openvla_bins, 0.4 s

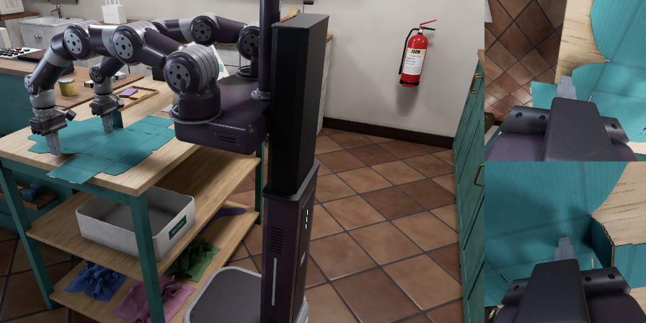R -518 -125 1434, -7 85 52, 42 -45 79, 0. L -615 -36 1219, -1 89 45, 41 -41 82, 0. Base. Camera 602, 0 -87 -49

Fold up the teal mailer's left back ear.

128 128 128 128 128 128 0 141 95 143 171 137 111 0 128 128 128
